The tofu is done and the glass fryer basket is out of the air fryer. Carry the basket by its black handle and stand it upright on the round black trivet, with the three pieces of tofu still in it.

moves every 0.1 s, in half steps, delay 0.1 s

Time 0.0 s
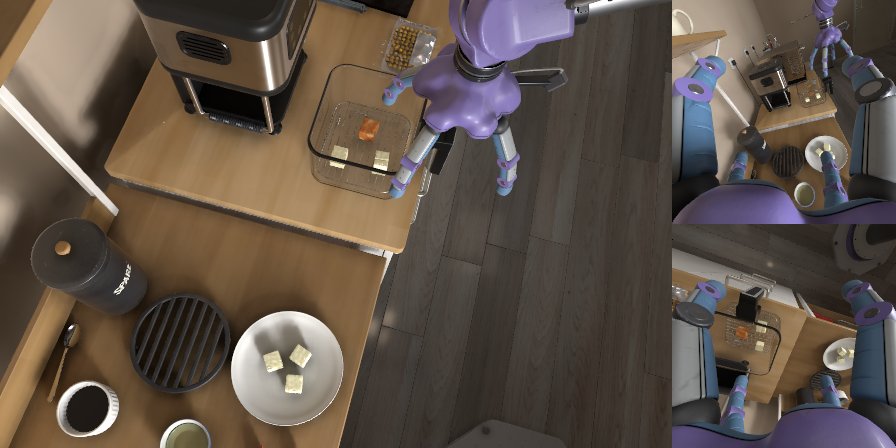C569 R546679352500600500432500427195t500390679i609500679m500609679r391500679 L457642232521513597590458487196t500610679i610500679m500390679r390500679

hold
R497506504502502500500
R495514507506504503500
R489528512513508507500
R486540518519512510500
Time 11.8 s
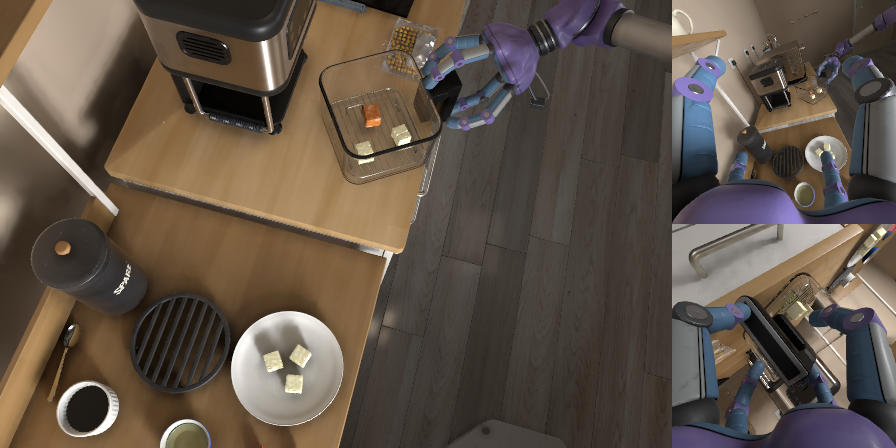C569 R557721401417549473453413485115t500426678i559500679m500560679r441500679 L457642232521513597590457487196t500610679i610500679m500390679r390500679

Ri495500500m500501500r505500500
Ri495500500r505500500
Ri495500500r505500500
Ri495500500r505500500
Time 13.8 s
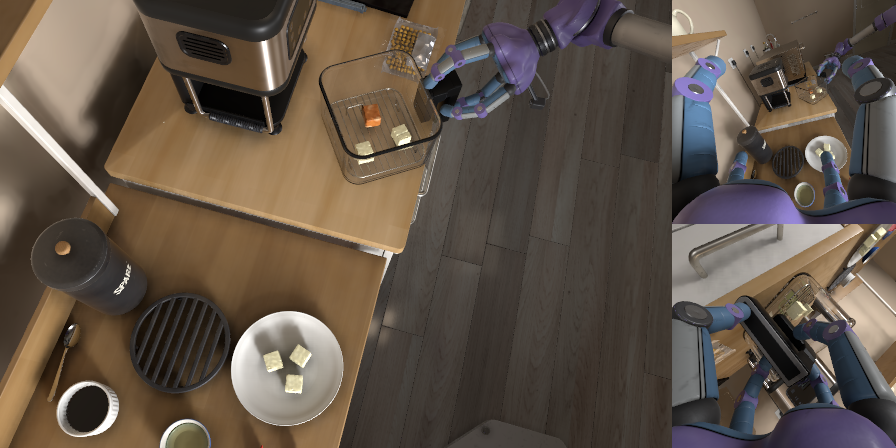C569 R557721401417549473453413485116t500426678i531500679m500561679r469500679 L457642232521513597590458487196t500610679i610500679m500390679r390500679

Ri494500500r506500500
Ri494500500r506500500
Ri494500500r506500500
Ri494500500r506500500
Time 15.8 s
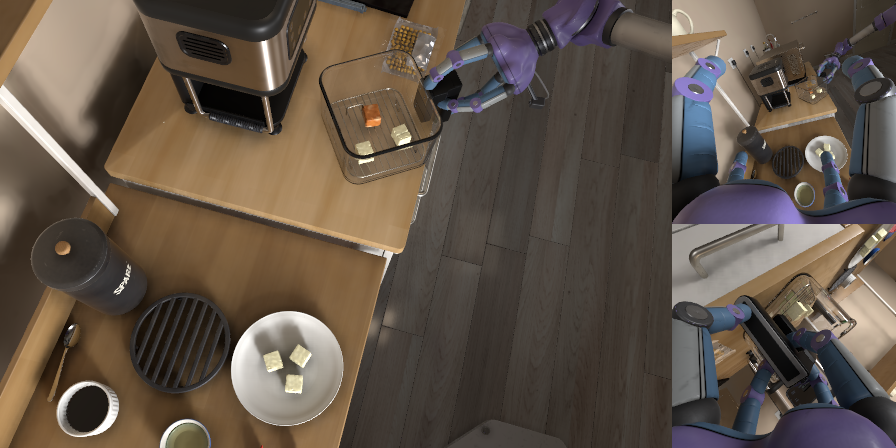C569 R557721401418550473452414485110t500428678i514500677m500558678r485500677 L457642232521513597590457487196t500610679i610500679m500390679r390500679

hold
hold
R500488502499496504500
R497476504499494504500
R495468505499492506500
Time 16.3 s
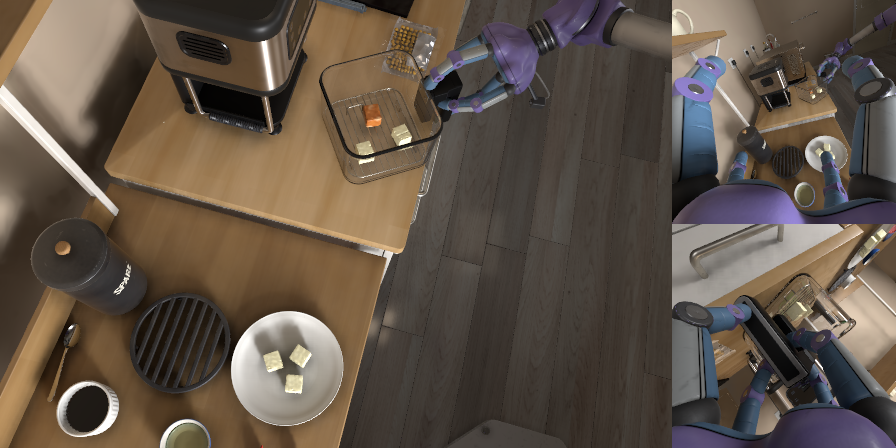C569 R557721400418551472452414484110t500427678i514500677m500557678r485500677 L457642232521513597590457487196t500610679i610500679m500390679r390500679

R493462503498492508500i466503473m501464487r534502474
R493460503497492507500i465502473m500463486r534502473
R497456504496492509500
Ri466503473m500469488
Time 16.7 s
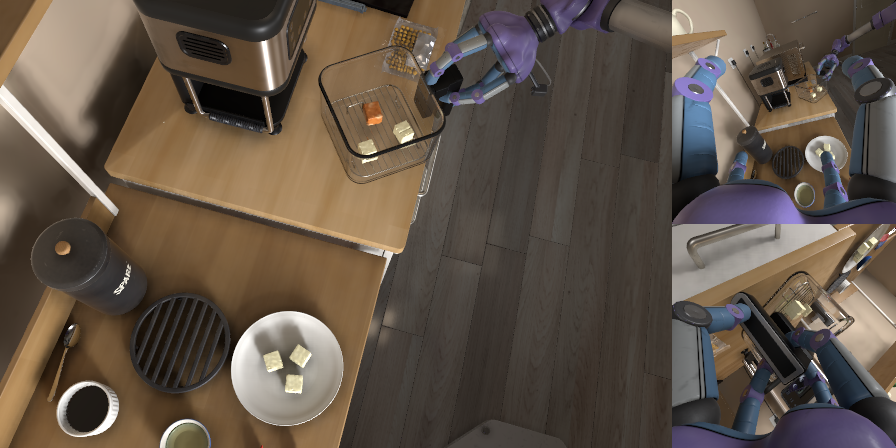C569 R556716402421553468451415481102t500429677i514497677m500550676r486497677 L457642232521513597590457487196t500610679i610500679m500390679r390500679

Rt500526496i464507471m500473490r536505472
Rt500521497i463508470r537506471
R500490498
R501488496495500513500
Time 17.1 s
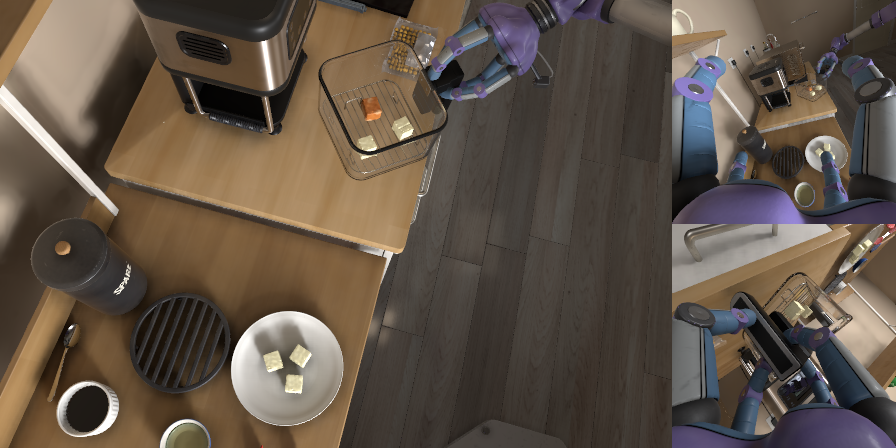C569 R556713402422553467451415480091t500436676i516494679m501547675r484495678 L456642232521513597590457487196t500610679i610500679m500390679r390500679

R498488491493498515500i462509470m499473491r538507471
R489488484491494513500
R477486471493488507500
R467484459493486505500t500522496i463505471m500472489r537504471
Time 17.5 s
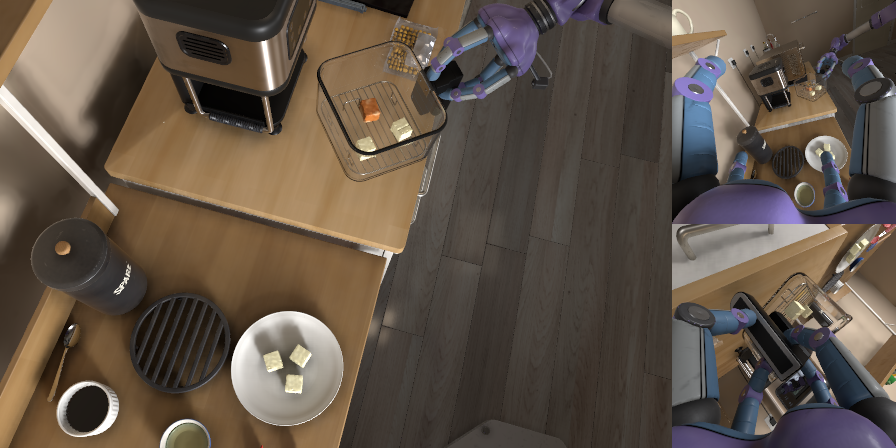C569 R555713401422551465453414480091t500436676i516495679m500547675r483496679 L457642232521513597590457487196t500610679i610500679m500390679r390500679

R464484446493484505500
R462486434492482509500
R464490434494484511500
R471492439494486511500
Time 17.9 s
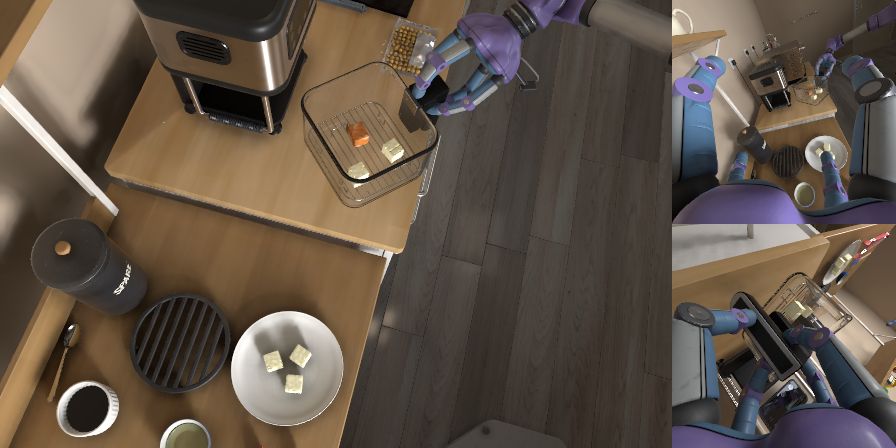C569 R547711390428554455452416476091t500436676i516494679m500547675r483496679 L457642232521513597590457487196t500610679i610500679m500390679r390500679

R480492453494490509500
R486492467494494509500
R494492480
hold
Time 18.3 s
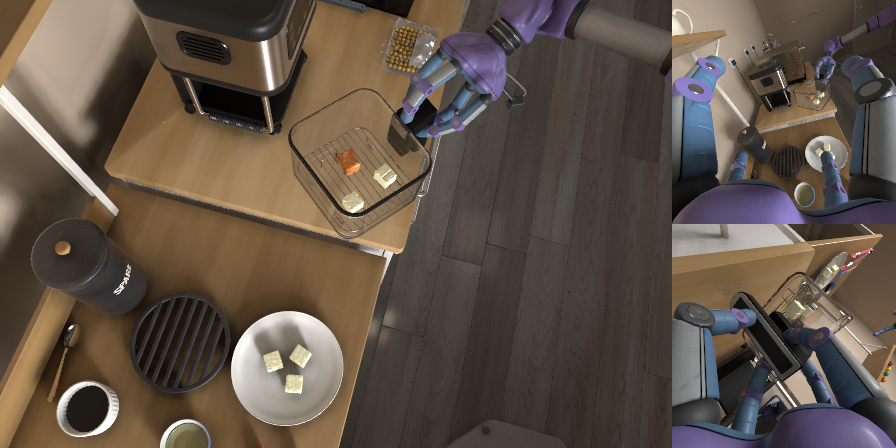C569 R542711378432554450454416472091t500436676i516494679m500547675r483496679 L456642232521513597590457487196t500610679i610500679m500390679r390500679

hold
R492492490492498511500
R480490476492494509500
R466488457494492509500
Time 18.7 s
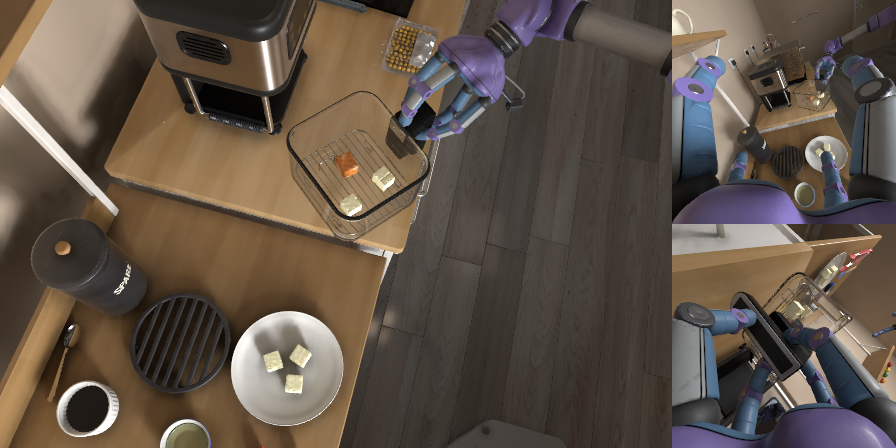C569 R541711378432554450454416472091t500436676i516494679m500547675r483496679 L457642232521513597590457487196t500610679i610500679m500390679r390500679

R453488446497492507500
R441488434494494509500
R433490426492494509500
R430492421
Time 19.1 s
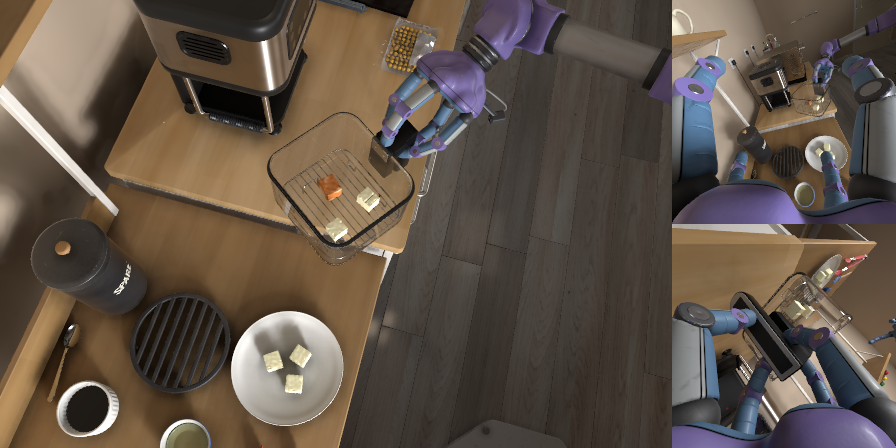C569 R531711367436555447455417468091t500436676i516494679m500547675r483496679 L456642232521513597590457487196t500610679i610500679m500390679r390500679

R430492421
R430492421
R430492421492498511500
R427492423492496511500
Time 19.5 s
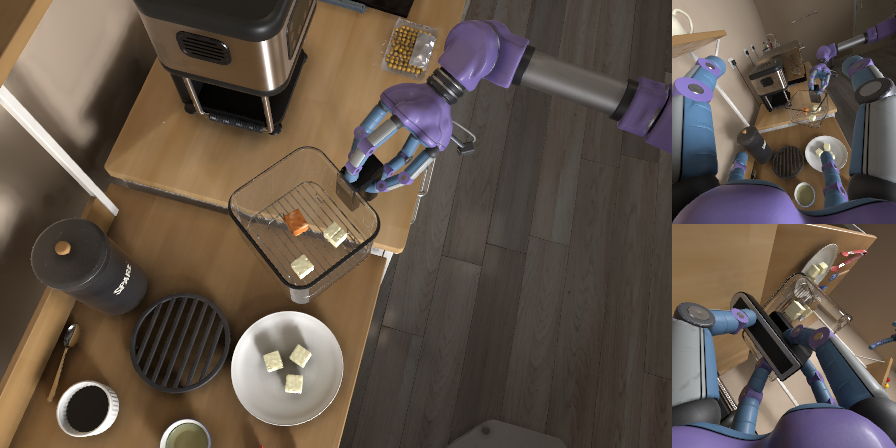C569 R516710350437555446455417468091t500436676i516494679m500547675r483496679 L457642232521513597590457487196t500610679i610500679m500390679r390500679

R427492425492496511500
R425492424492494511500
R425492424492494511500
R425490424492494511500
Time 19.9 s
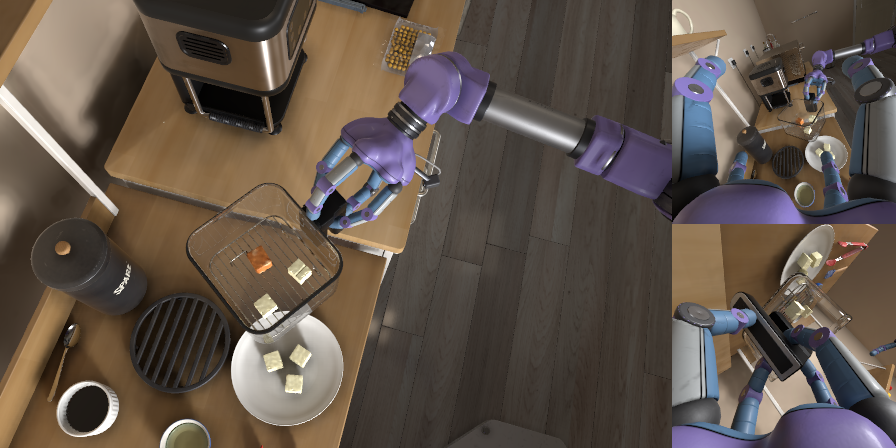C569 R498711331439555443456417466091t500436676i516494679m500547675r483496679 L456642232521514597590457487196t500610679i610500679m500390679r390500679

R425492426494494511500
R419498435
R413508445492496509500
R408516460492494509500
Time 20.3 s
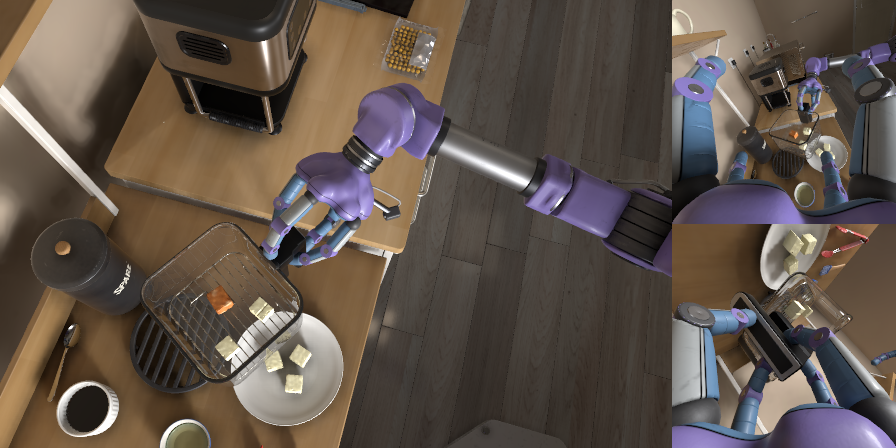C569 R484711318440555442458417464091t500436676i516494679m501547675r483496679 L456642232521513597590457487196t500610679i610500679m500390679r390500679

R408520470
R416520480492498509500
R428516484492498509500
R445508489
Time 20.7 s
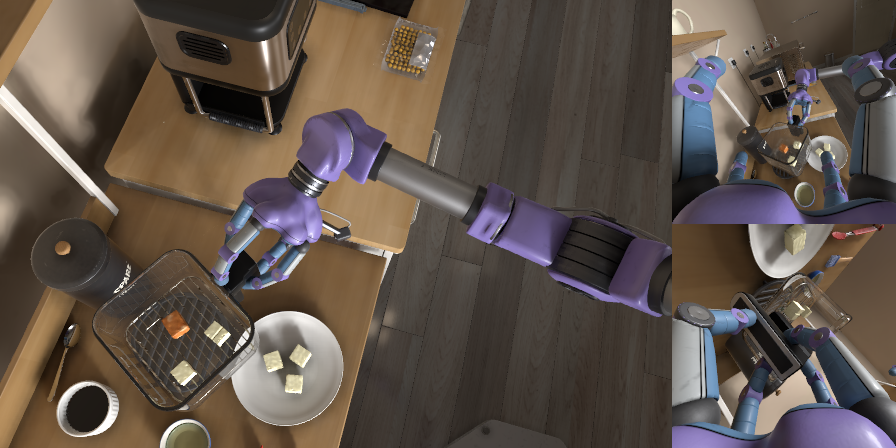C569 R463719310443555439459416463091t500436676i516494679m500547675r483496679 L456642232521514597590457487196t500610679i610500679m500390679r390500679

R462502495
R482494501
hold
hold
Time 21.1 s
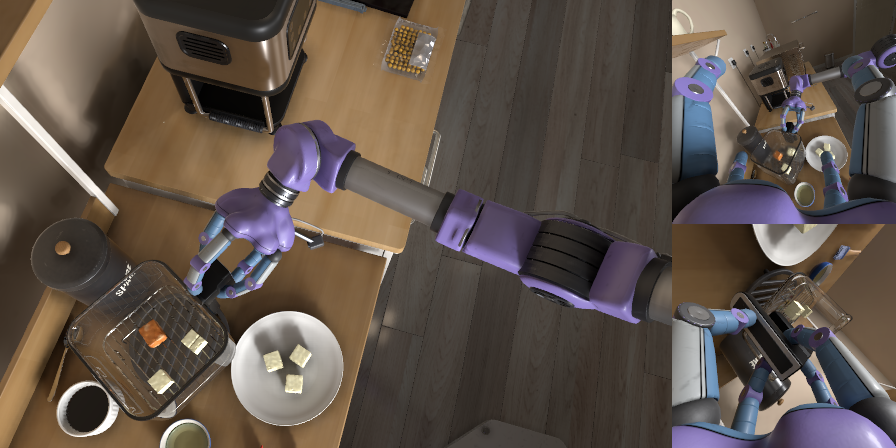C569 R456721308443555439459416463091t500436676i516494679m500547675r483496679 L456642232521513597590457487196t500610679i610500679m500390679r390500679

R504490501492500509500
R502492500
R499502504
R499510506493500507500
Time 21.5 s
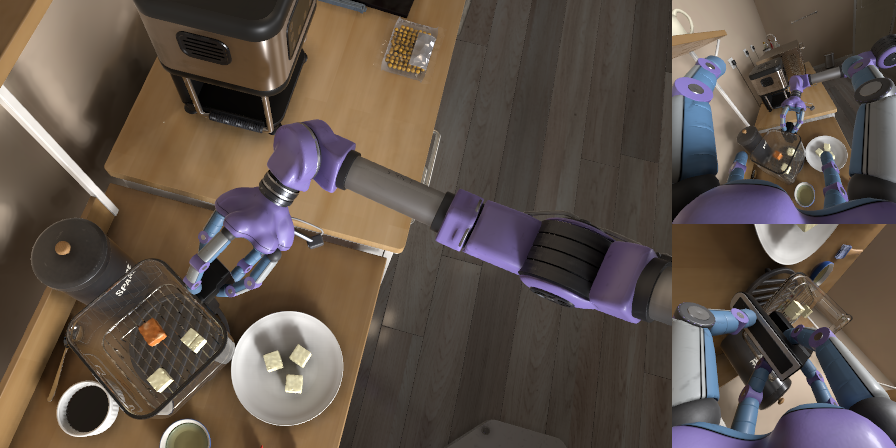C569 R456721308443555439460417463091t500436676i516494679m501547675r483496679 L456642232521513597590457487196t500610679i610500679m500390679r390500679

R501514504
R502510500495500507500
R502506500
R502504500
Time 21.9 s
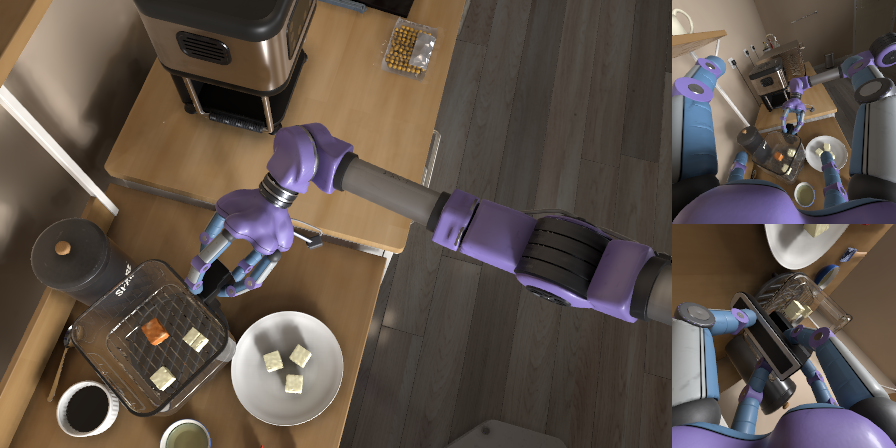C569 R455726309443556440459417462091t500436676i516494679m500547675r483496679 L456642232521513597590457487196t500610679i610500679m500390679r390500679

hold
hold
R502500498500500498500t500517498i471504480m500478493r529503480
Rt500506499i489502494m500492498r511501494
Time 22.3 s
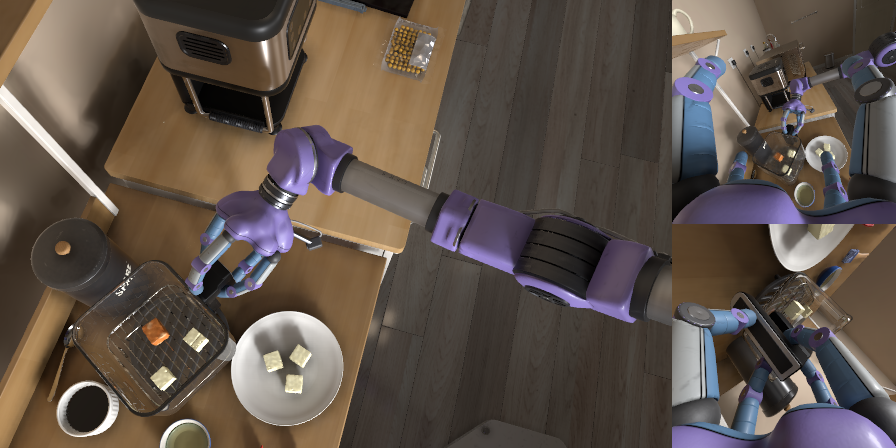C569 R455727309443556439459417462091t500436676i516494679m500547675r483496679 L456642232521513597590457487196t500610679i610500679m500390679r390500679

R504500499t500499500i501500500m500501501r499500500
Rt500497500i503501500m500503501r497501500
R504498503498500502500t500495500i505501499m500506501r495501499
Rt500483502i528505499m500522503r471504499
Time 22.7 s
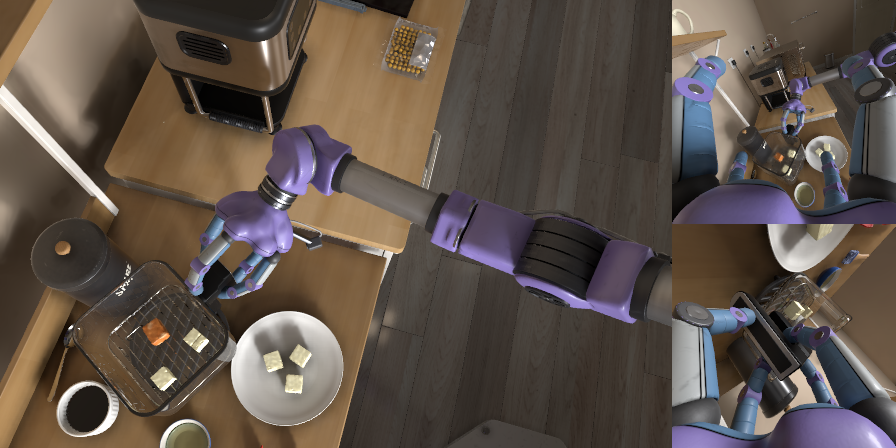C569 R455726309444557440458418461094t500434676i519493680m500548675r481494680 L457642232521513597590457487196t500610679i610500679m500390679r390500679

R502498502t500467501i550506496m500534503r443505495
R502498500t500461501i570506494m500537503r424506492
R504502501t500483501i551503498m500523501r451503497
R504502503i525502501m500507500r480501501
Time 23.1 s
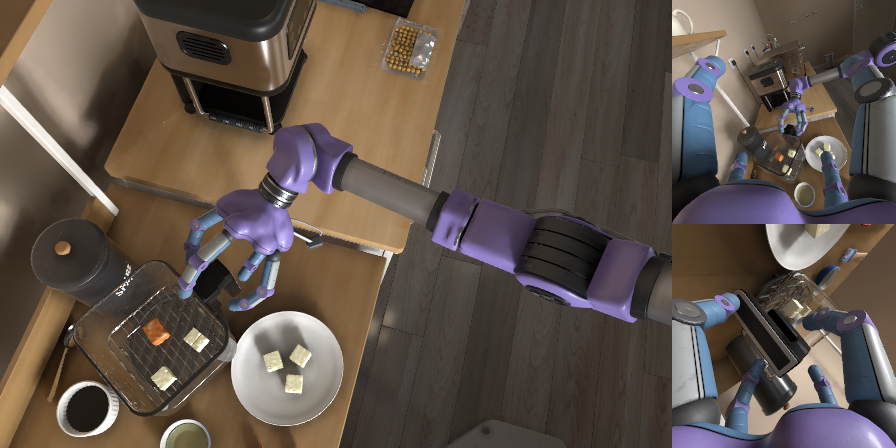C569 R455725309444556439459417462156t500403678i562498678m500578679r432499678 L457642232521513597590457487196t500610679i610500679m500390679r390500679

R510496510t500510500i504501502r502500503
R517492518t500510500r505500503
R527488528t500510500
R532482533t500510500
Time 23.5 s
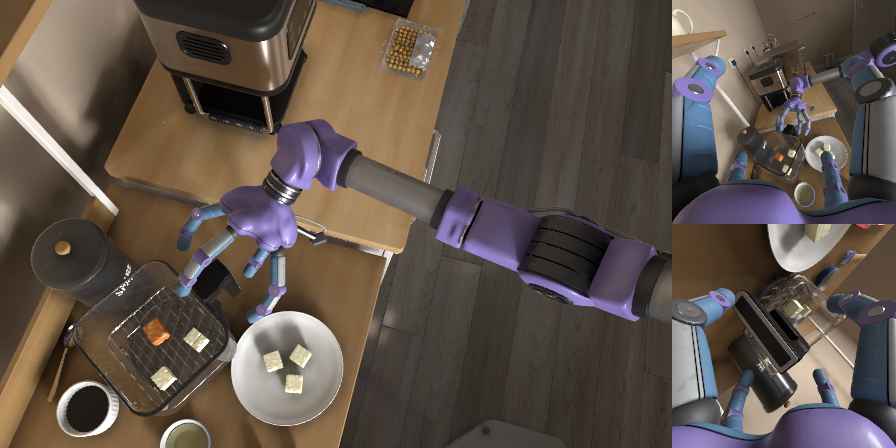C569 R458725311444556439458417462162t500404679i587500678m500586679r413500678 L457642232521513597590457487196t500610679i610500679m500390679r390500679

R534472533r501500500
R532460533r501500500
R532444533
R534436533
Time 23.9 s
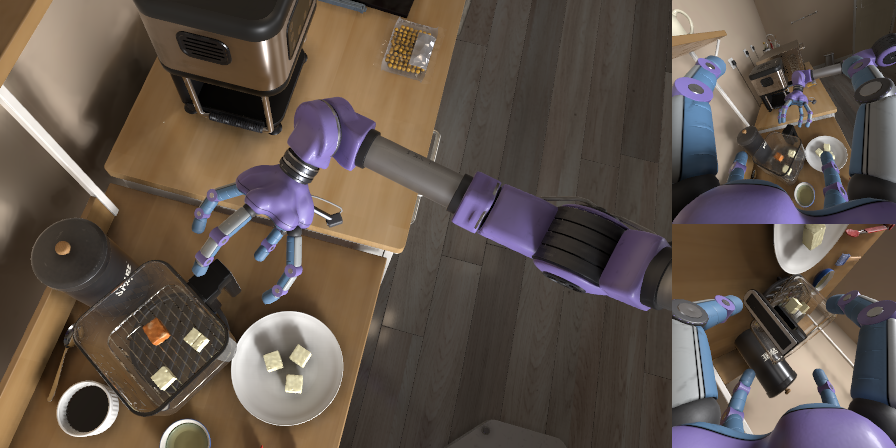C569 R464719318444556440458417462152t500414679i587500678m500586679r414500679 L457642232521513597590457487196t500610679i610500679m500390679r390500679

R533436531
R528446526
R519458520
R512472512
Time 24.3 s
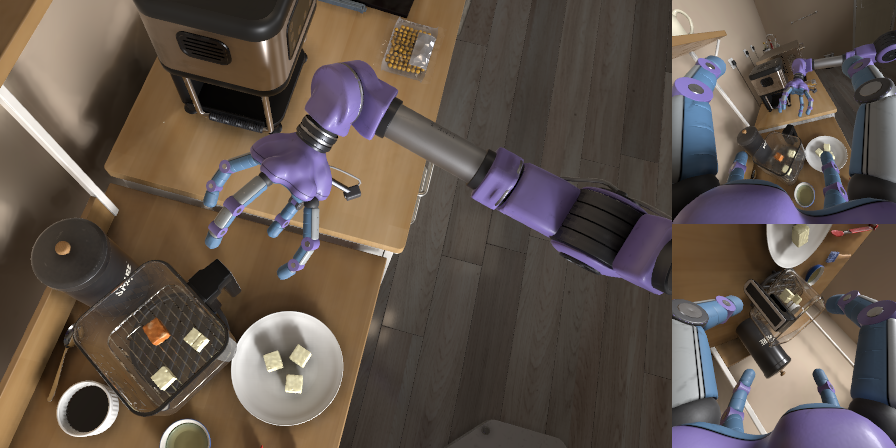C569 R471705325444556440458418462152t500414679i587500678m500586679r414500679 L457642232521513597590457487196t500610679i610500679m500390679r390500679

R507486507
hold
hold
hold
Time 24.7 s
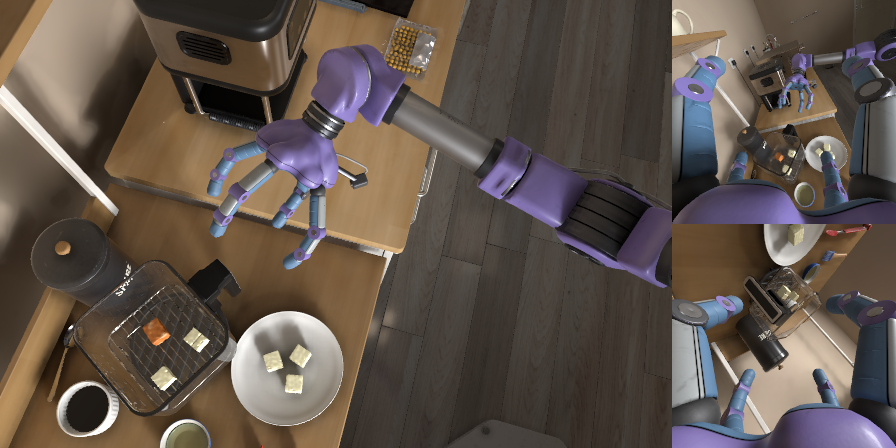C569 R473702327444556439458417462152t500414679i587500678m500586679r414500679 L457642232521513597590457487196t500610679i610500679m500390679r390500679

hold
hold
R498502500
hold
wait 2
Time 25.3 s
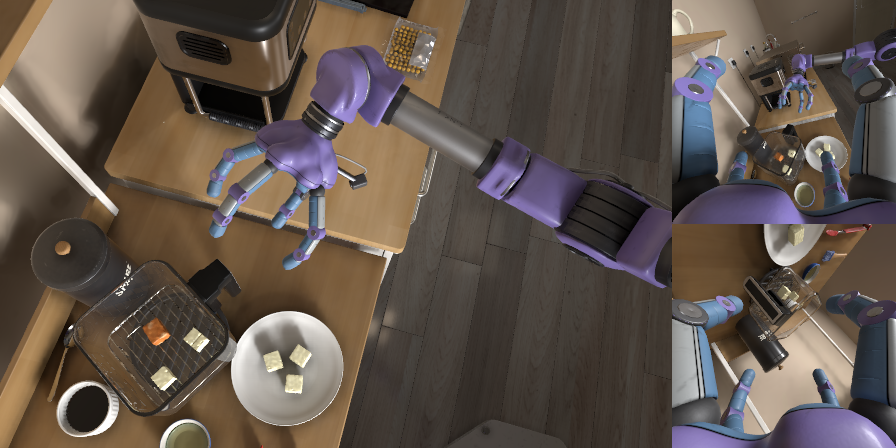C569 R473702327444556439458417462152t500414679i587500678m500586679r414500679 L457642232521513597590457487196t500610679i610500679m500390679r390500679

hold
hold
hold
hold
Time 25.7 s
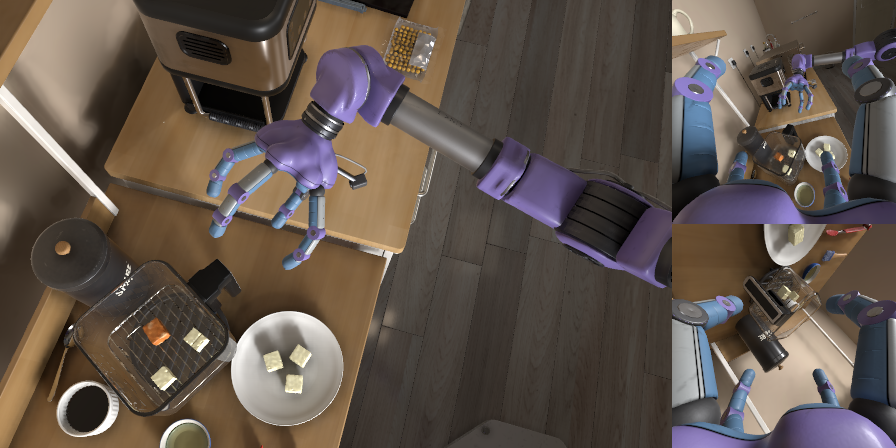C569 R473702327444556439458417462152t500414679i587500678m500586679r414500679 L457642232521513597590457487196t500610679i610500679m500390679r390500679

hold
hold
hold
hold
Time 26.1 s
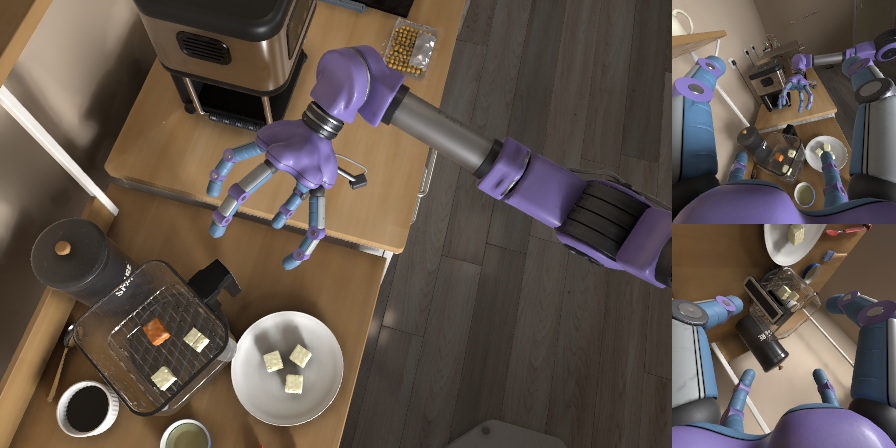C569 R473702327444556439458417462152t500414679i587500678m500586679r414500679 L457642232521513597590457487196t500610679i610500679m500390679r390500679

done
